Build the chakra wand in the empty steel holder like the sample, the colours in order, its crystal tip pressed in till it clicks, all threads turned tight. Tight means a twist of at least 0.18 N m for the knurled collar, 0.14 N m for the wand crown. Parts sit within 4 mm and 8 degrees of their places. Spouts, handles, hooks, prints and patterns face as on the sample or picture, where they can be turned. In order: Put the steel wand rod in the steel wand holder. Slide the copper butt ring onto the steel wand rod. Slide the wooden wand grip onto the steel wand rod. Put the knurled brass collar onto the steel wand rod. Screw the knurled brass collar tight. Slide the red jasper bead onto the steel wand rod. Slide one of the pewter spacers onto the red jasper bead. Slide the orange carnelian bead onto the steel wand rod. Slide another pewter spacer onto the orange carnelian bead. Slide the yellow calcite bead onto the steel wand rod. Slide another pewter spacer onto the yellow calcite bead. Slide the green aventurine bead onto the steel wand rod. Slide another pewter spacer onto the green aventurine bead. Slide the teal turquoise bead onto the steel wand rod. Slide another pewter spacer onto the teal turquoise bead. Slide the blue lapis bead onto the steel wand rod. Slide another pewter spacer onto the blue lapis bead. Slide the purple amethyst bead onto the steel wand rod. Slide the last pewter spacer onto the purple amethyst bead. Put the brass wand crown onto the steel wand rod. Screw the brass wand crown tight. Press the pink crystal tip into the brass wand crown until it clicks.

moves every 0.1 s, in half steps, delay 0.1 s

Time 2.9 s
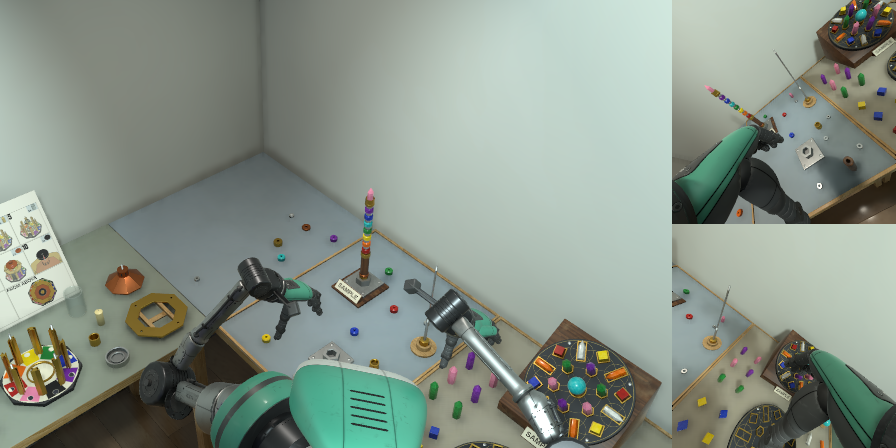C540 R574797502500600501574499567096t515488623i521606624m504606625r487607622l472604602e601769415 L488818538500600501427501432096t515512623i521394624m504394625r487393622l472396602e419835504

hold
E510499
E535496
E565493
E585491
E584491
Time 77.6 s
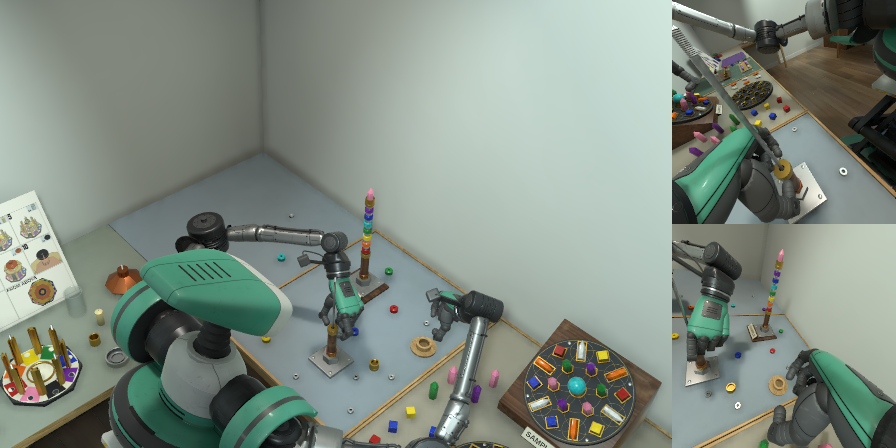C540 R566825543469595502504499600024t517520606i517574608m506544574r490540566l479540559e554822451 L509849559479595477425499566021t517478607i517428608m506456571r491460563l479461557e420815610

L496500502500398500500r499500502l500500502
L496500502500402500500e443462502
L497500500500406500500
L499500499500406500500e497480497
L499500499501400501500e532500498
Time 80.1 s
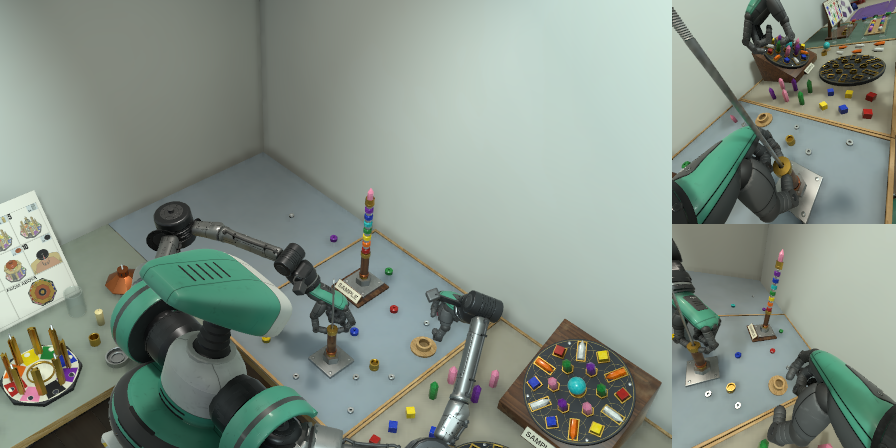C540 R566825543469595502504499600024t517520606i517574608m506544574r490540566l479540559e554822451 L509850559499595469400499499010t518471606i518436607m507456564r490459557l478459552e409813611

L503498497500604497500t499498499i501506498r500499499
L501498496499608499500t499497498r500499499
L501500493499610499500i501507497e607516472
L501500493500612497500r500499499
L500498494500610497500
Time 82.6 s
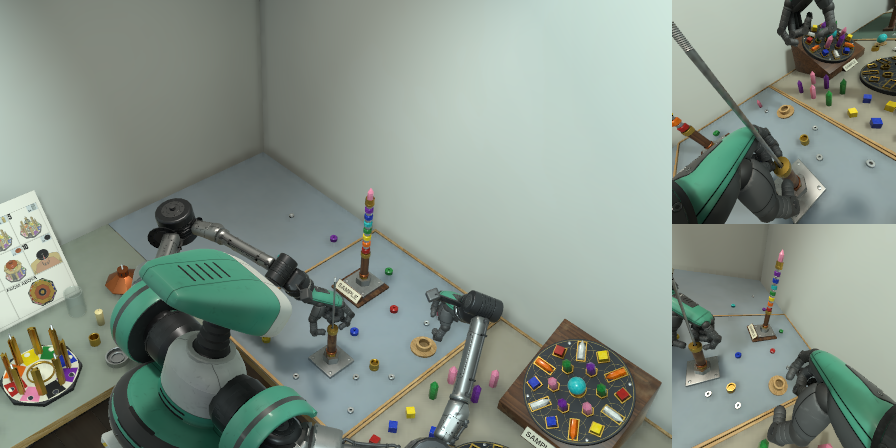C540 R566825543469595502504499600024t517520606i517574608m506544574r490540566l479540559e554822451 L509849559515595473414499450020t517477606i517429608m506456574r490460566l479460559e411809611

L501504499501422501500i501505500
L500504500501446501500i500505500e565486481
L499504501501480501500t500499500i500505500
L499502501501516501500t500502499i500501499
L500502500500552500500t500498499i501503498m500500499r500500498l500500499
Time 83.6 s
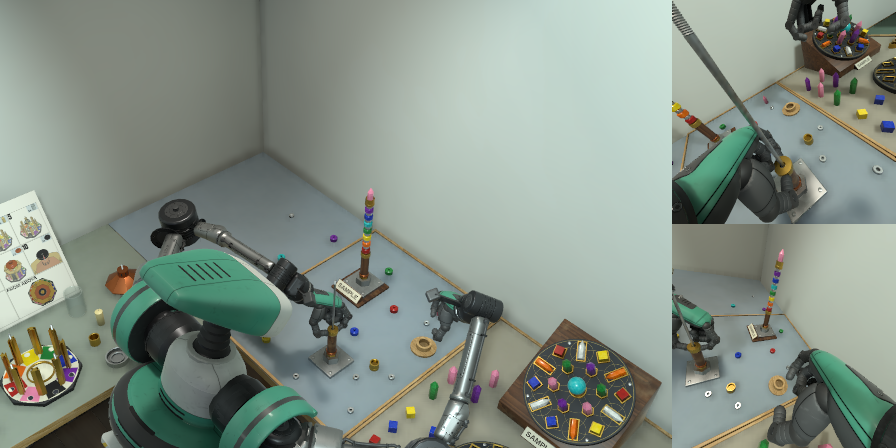C540 R566825543469595502504499600024t517520606i517574608m506544574r490540566l479540559e554822451 L509851559510595471406499466010t518472606i518436607m507456570r491460562l479461556e409812611

L504498498499598499500m500500497r500500497l500500498
L504498498500598497500m500500497l500500498
L503500497500602497500m500500497r500500497l500500498
L503498497499606499500
L501498496499610499500t499496498m500500497r499499498l500499498e603518476
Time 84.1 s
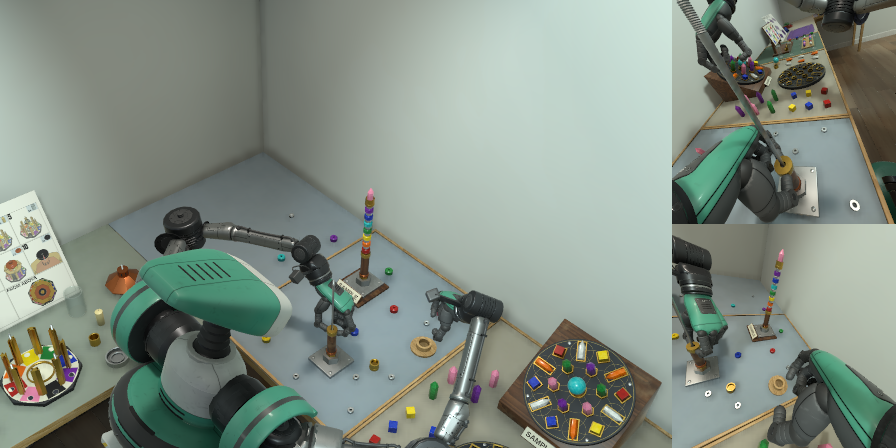C540 R566825543469595502504499600024t517520606i517574608m506544574r490540566l479540559e554822451 L509851559486595473410499544010t518471606i518436608m507456566r491460559l479460553e416817610

L500498494499612499500t499495498m500499498
L500500494500610497500m500499498r499499499
L500500494500604497500t500495497r500498499l500499499e603494449
L500500494501594499500t500496499i501506498r500499500l500499500
L500498497501572499500t500499500i500502500r500501500l500500501
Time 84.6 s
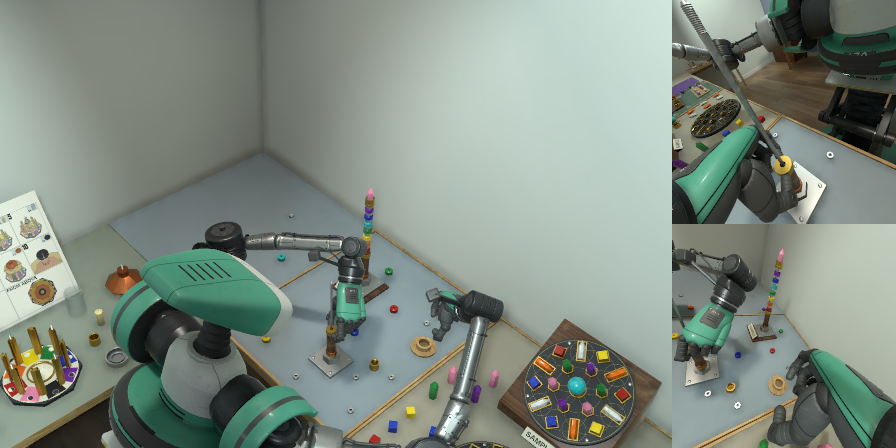C540 R566825543469595502504499600024t517520606i517574608m506544574r490540566l479540559e554822451 L509851559470595498494500600010t518471606i518436608m507455563r490458556l478459551e447819598

L499498499500544500500t500501500i500499500m500500501l500501501
L499494501501506501500t499502500r500501500
L499492501503472500500t499502500i500498499e478492518
L497492503503440500500t499503500i500498499e447496538
L497496503501416501500t499506500i499494499m500501502r500500502l501500501e421504549
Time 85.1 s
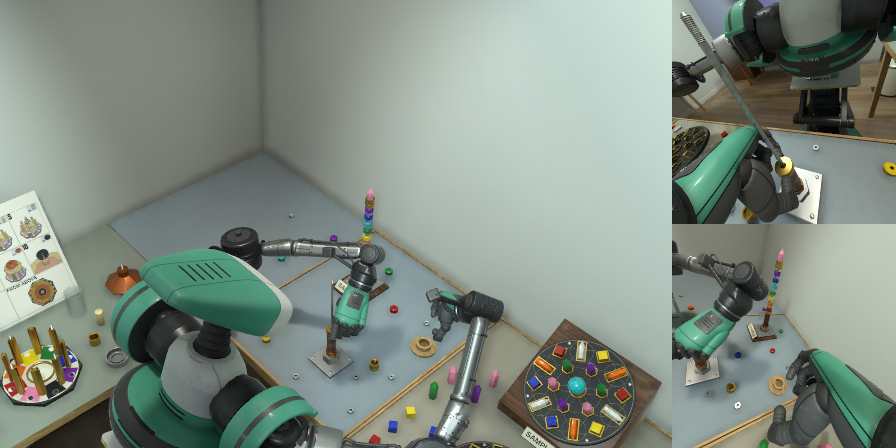C540 R566825543469595502504499600024t517520606i517574608m506544574r490540566l479540559e554822451 L509850559470595502506500600014t517473607i517434608m507455564r490460557l478460552e447818599

L499498504500400500500t499505500m500501505l501501504
L499500504500392500500t500502500m500500506r500499505l501501503e387500550
L496500504500388500500i500499500m500500506r500500504
L497500503500388500500m500500506l500501504
L497498503500392500500r500500502e403472518
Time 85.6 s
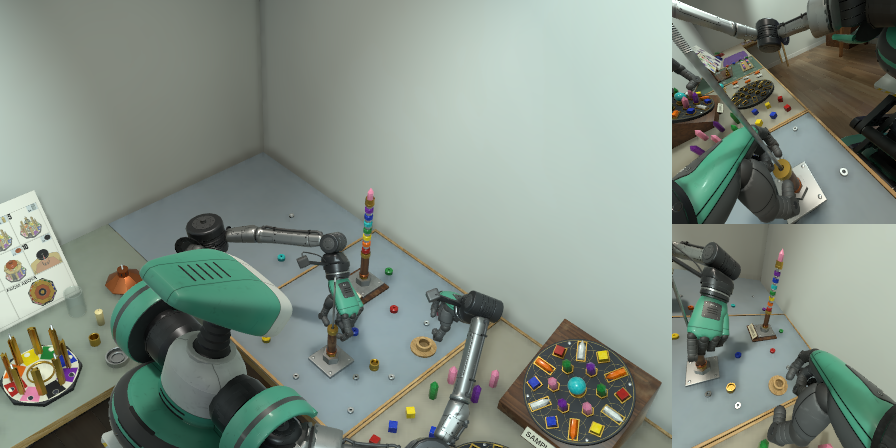C540 R566825543469595502504499600024t517520606i517574608m506544574r490540566l479540559e554823451 L509850559477595480431499572021t517478607i517428607m507456570r490459561l479461555e426818608

L496500502500398500500r500500502
L497500500500402500500r500500502
L499500499499406501500r500500502l500500501
L497500500499404501500r500500502e499486499
L497500500500398500500
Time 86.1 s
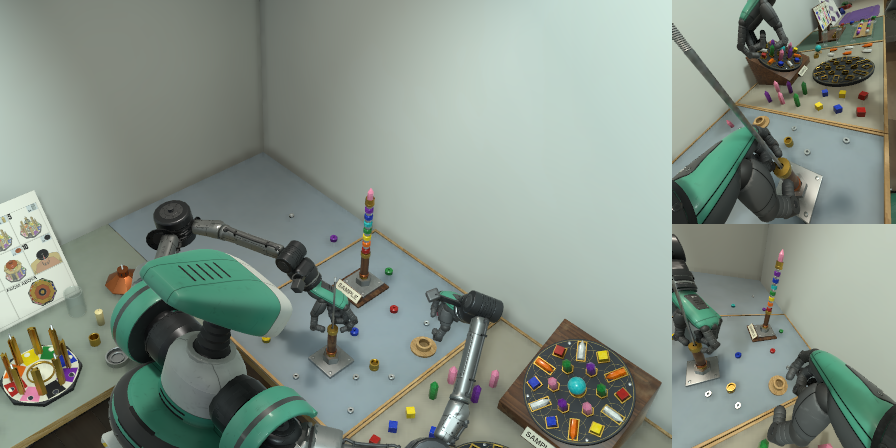C540 R566825543469595502504499600024t517520606i517574608m506544574r490540566l479540559e554822451 L509850559505595470402499482020t517478607i517428607m507456574r490460565l478461559e408810611

L500500500501396499500t500495499i500505500
L500502500501400501500
L501504501501414501500i501505500
L501506501501436501500i501505500
L500504500501458501500i501505500
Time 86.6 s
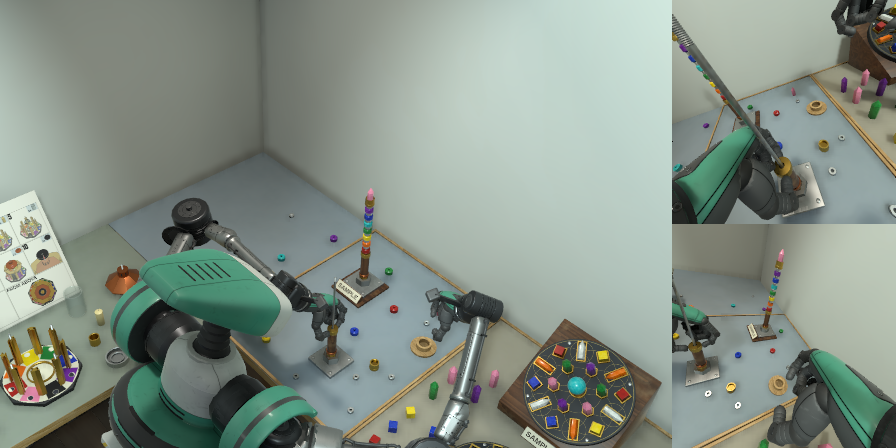C540 R566825543469595502504499600024t517520606i517574608m506544574r490540566l479540559e554822451 L510850559527595483448500415013t517473606i517433608m507456574r490460566l478461559e426808608

Lt500504500i500505500
Lt501500500i500501499
L500502500t501496499i500502498m500500498r500500498l501499498
Lt501492498i501504497m500500497r500500497l501499497
Lm500500497
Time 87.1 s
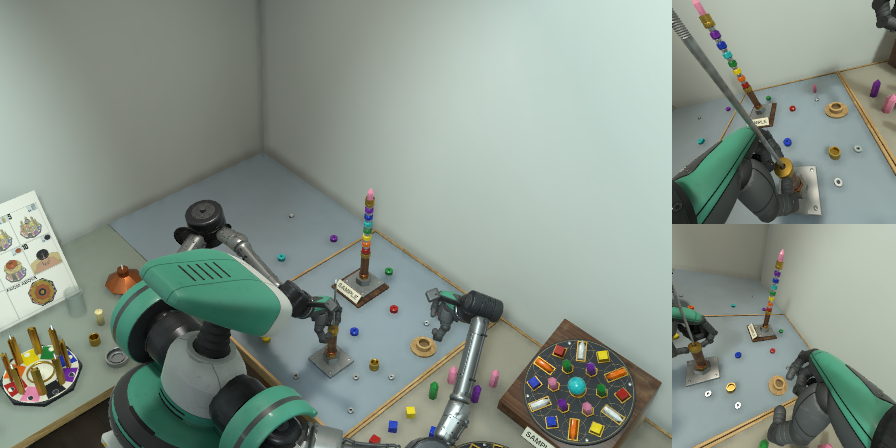C540 R566825543469595502504499600024t517520606i517574608m506544574r490540566l479540559e554822451 L510850560529595487459500409012t517473606i518436607m507456573r490460565l479461558e429807607

Lt500494498i501507498m500500497r500500497l501499497
Lm500500497r500500497
L500500500500514500500m500500497l500500498
L500500500500530500500m500500497r500500497l500500498
L499502501500556500500e434508517
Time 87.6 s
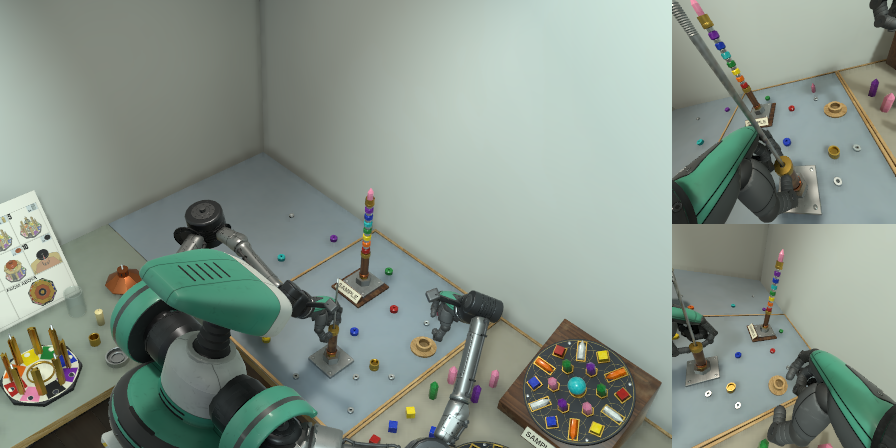C540 R566825543469595502504499600024t517520606i517574608m506544574r490540566l479540559e554822451 L510850559528595485453500412010t518471606i518436608m507456568r490460560l479460554e426808608

L500502500500580500500m500500497r500499497l500499498
L500500500499594499500
L501500501499600499500i501508497m500500497l500499498
L503500500499600499500m500499498r499499499e458516504
L503500500497598497500
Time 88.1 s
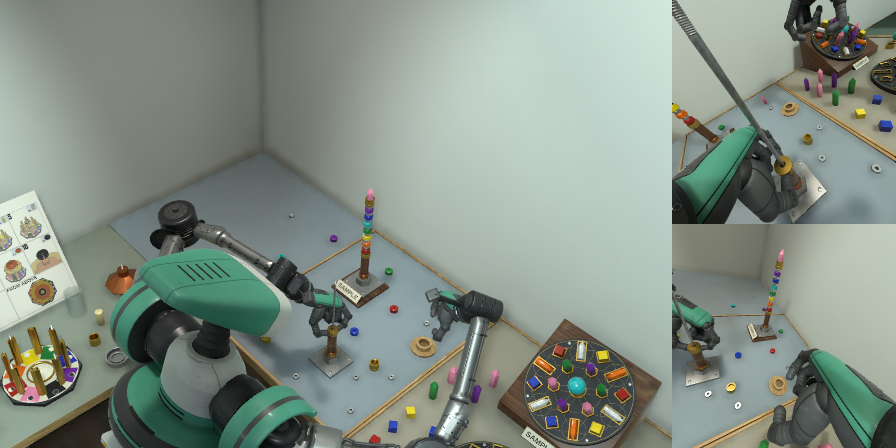C540 R566825543469595502504499600024t517520606i517574608m506544574r490540566l479540559e554822451 L509851559509595471405499468010t518471606i518436607m507456564r490459557l478459552e409812611

L503500497497598497500
L503500497497600497500r500499499l500499500
L503500497500602497500
L503500497500606497500e589522485
L503500494499610499500
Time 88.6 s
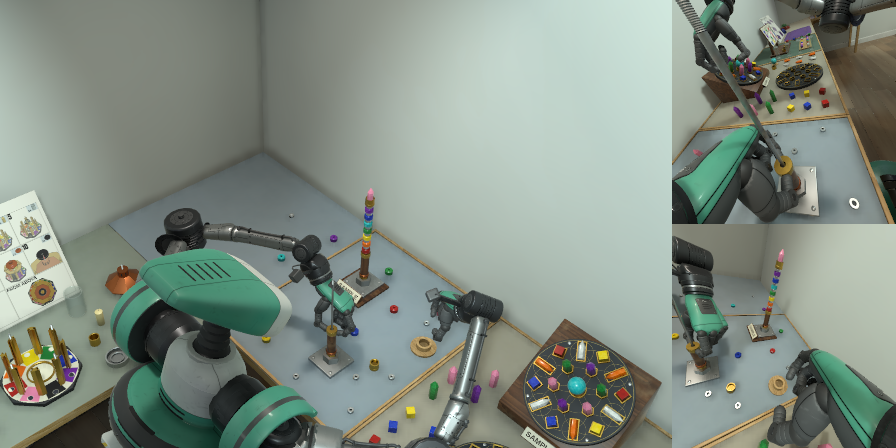C540 R566825543469595502504499600024t517520606i517574608m506544574r490540566l479540559e554822451 L509851559483595475416499554011t518471606i518436608m507455563r490458556l478458551e421819609

L501498493499612499500
L501500493499610499500e612500454
L500500494499604499500
L498500496501592499500t499497498i501505498
L498500496501570499500t499499500i500501500e561486459
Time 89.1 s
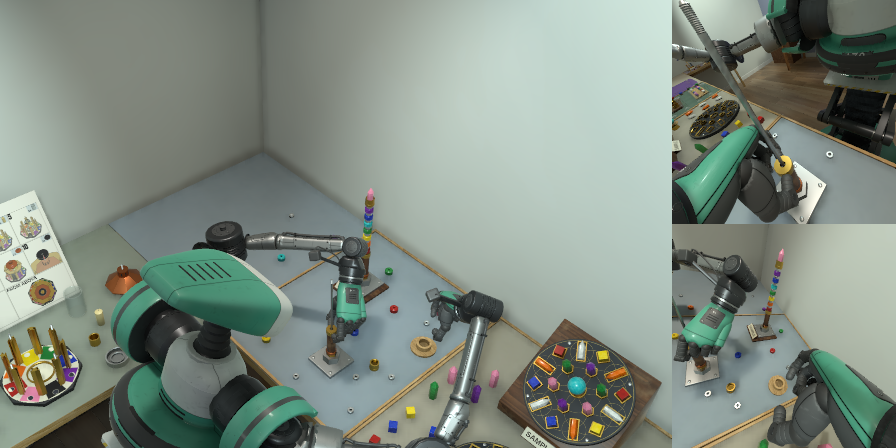C540 R566825543469595502504499600024t517520606i517574608m506544574r490540566l479540559e554822451 L509851559470595498495501600011t518471606i517436608m507455563r490458556l478458551e448820598

L500498497501542501500t500501500i500499500e536476474
L499494499501504501500t499502500i500499500e503476497
L499492501501468501500t499503500i500498499e472486521
L499492504501436501500t500503500i500498500e443496540
L499496504501414501500t499505500i499495499m500501503r500501502l500501501e421512549
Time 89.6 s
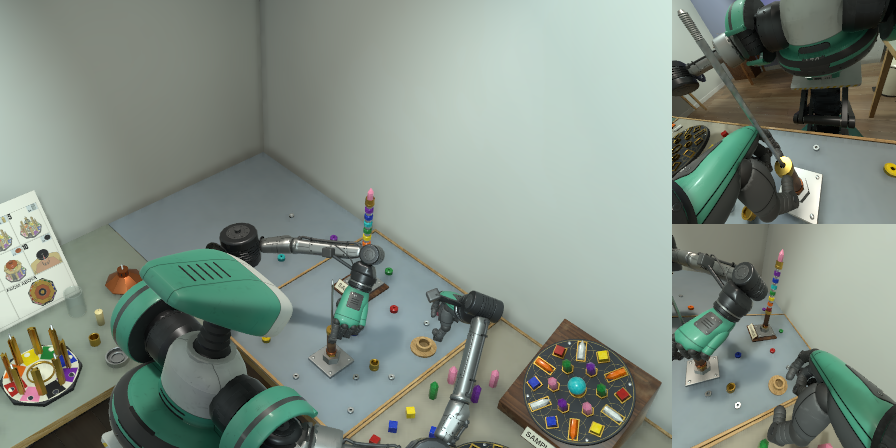C540 R566825543469595502504499600024t517520606i517574608m506544574r490540566l479540559e554823451 L509850559469595501504500600014t518474606i517433608m507455563r490458556l478458551e446816599

L499498504500400500500m500501506r500503503l501502505
L497498503500392500500t499502500r500502506l500501503
L496498504500388500500i500499500m500500506r500501504l501502505e384490539
L497498503500388500500m500500505r500500503l500501504
L497500503500392500500m500500504r500500502
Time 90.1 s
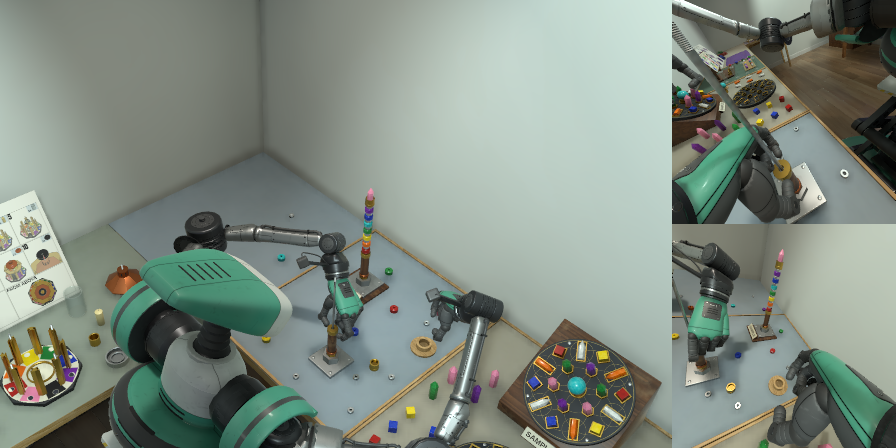C540 R566825543469595502504499600024t517520606i517574608m506544574r490540566l479540559e554822451 L509849559480595477423499563020t517478606i517429607m507456570r490460562l478460556e419815610

L497500500500398500500m500500503r500500502
L497500500500404500500r500500502l501500501e449460501
L497498500500406500500r500500502l501500501
L497500500500406503500r500500502
L499500499500402503500e534484496
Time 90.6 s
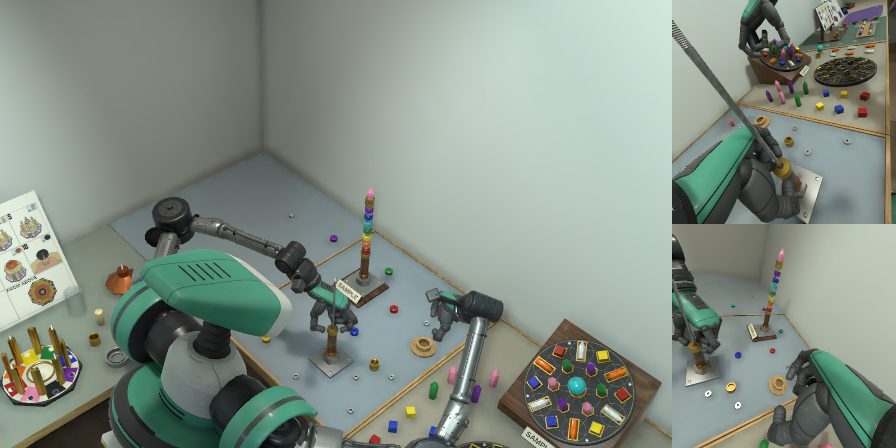C540 R566825543469595502504499600024t517520606i517574608m506544574r490540566l479540559e554823451 L509850559506595470402500480020t517478606i517429607m507456574r490460565l479461559e408807610

L500502500501400501500t500495500i500505500
L501502501503400500500
L501504501501412501500e591476479
L501506499501434501500t501498500i501505500
L500506500501466501500t500503500
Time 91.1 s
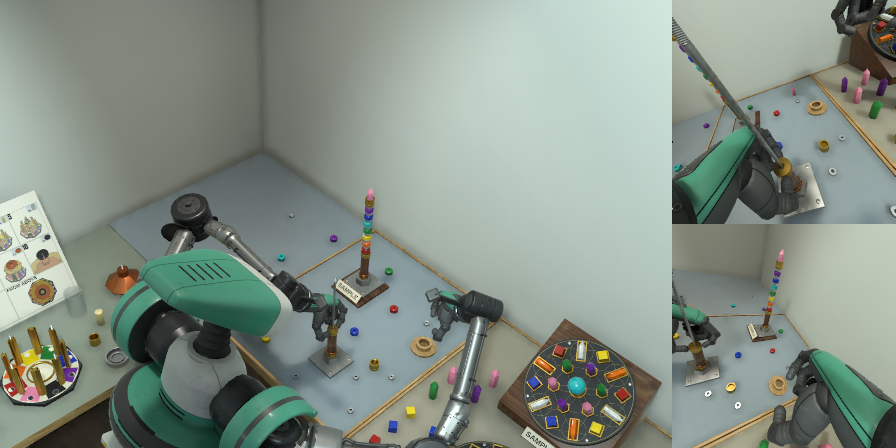C540 R566825543469595502504499600024t517520606i517574608m506544574r490540566l479540559e554822451 L510850559527595483448500415013t517473606i517433607m507456574r490460566l479461559e426802607

L500504500501504501500i501505500
L500502500500538503500t500499499i500501499
L500500500499568501500t500495498i500502498m500500497r500499498l500500498e427516519
L500500500499588499500t500496499i500501499r500500497
L500498500499598499500m500500497l501500497
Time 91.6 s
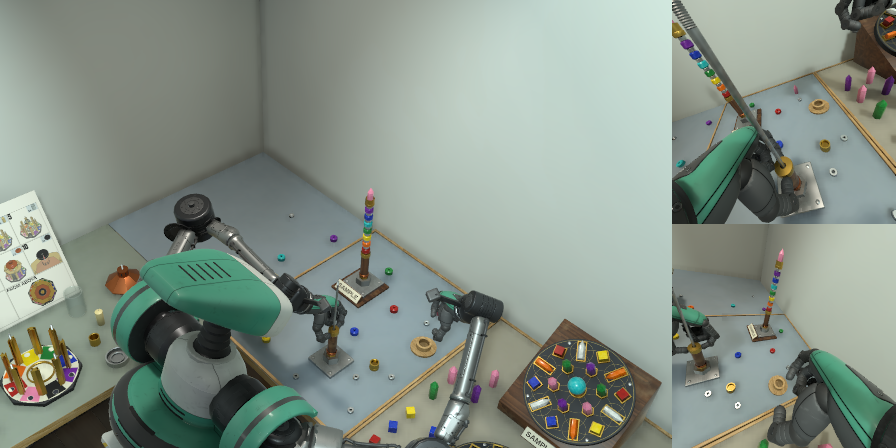C540 R566825543469595502504499600024t517520606i517574608m506544574r490540566l479540559e554822451 L510851559521595477428499430012t517473606i518436607m507456573r490460565l479461558e415806610

L500498500499600499500i501503499m500500497r500500497
L503498500498596496500t500498499i501504498m500500497r500500497l501499498e473518502
L503498500498594496500t500497499i501505498m500500497l500500498
L503496500499594499500t500500499i500503499m500500497r500500497l500500498e530536501
L503496497499596499500m500500497l500500498
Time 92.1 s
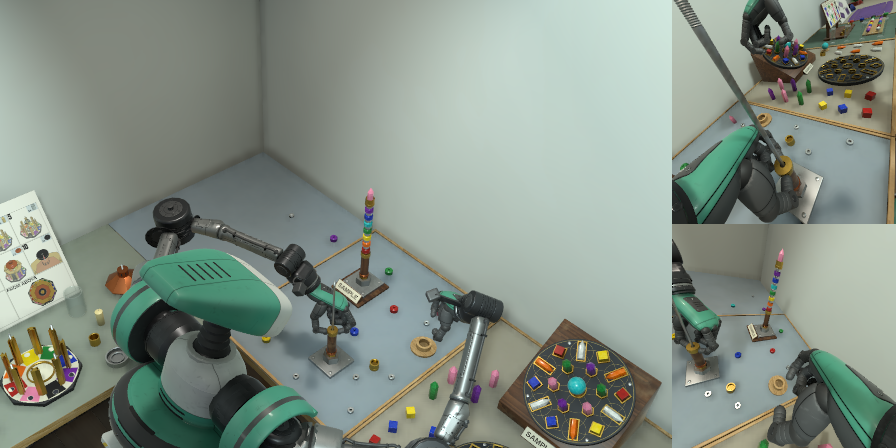C540 R566825543469595502504499600024t517520606i517574608m506544574r490540566l479540559e554822451 L509851559497595470400499509011t518472606i518436607m507456568r490460561l479460555e411812611

L503498497499600499500t499501499i500502499r500499498
L501498496500606497500l500499499
L500498494500610497500t499498499i500503499r499498500
L500498494499612499500t500497500i501504499r499498500
L498500496499608499500e608492453
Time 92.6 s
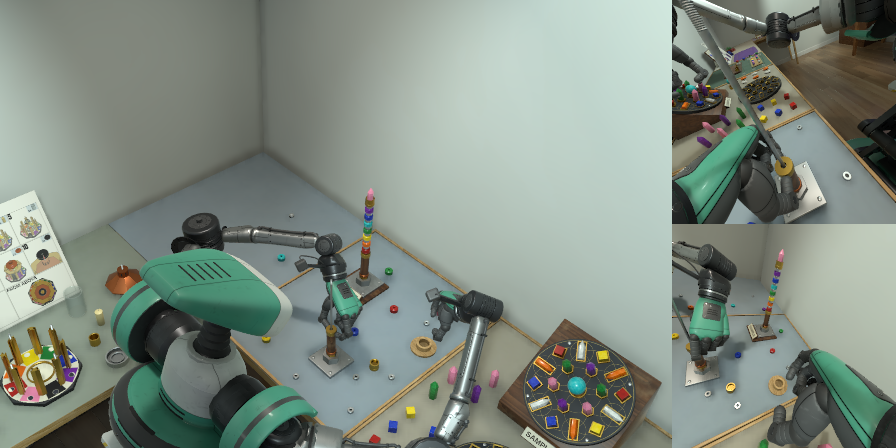C540 R566825543469595502504499600024t517520606i517574608m506544574r490540566l479540559e554822451 L509851559474595484448499585011t517473606i518436607m507456566r490459558l479459553e435820605

L498500496500602497500m500499499r500499499
L498500496501586499500t499499499i500502499e578482453
L497502497501562499500t500500499i500500499m500501500r500501500
L499498499t499502500i500499500m500501501
L499492501503492500500t499503500i500498500
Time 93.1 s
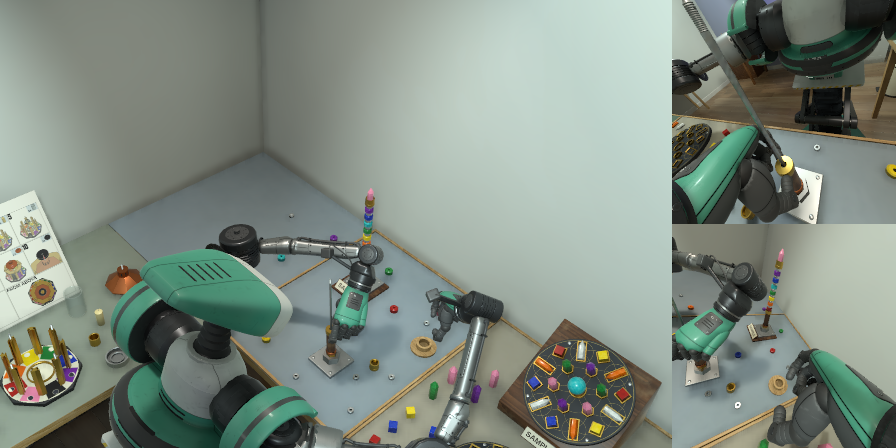C540 R566825543469595502504499600024t517520606i517574608m506544574r490540566l479540559e554823451 L509851559470595505519501598012t518472606i518436607m507456565r490458558l478459553e452817595

L499492504501458501500t499503501i500498500
L499496504501428501500t499503500i499497500e436502541
L499498504501408501500t500503500i499495500m500500501r500500501l500500501
L499498504500396500500
L497500503500390500500t500501500m500500504r500500502l500500502e384494547
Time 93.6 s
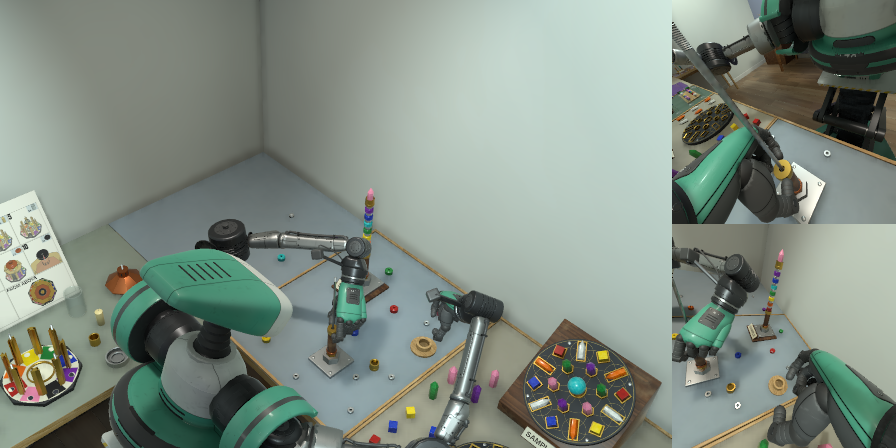C540 R566825543469595502504499600024t517520606i517574608m506544574r490540566l479540559e554822451 L509850559471595491466499594019t516477606i517431607m507456566r490459559l478459553e435818605

L497500503500388500500m500500505r500502503l500500503
L497500503500390500500i500499500m500500506r500502504
L496498502500394500500e407470514
L497498500500400500500r500500502l500500502
L497498500500404500500m500500501r500500502
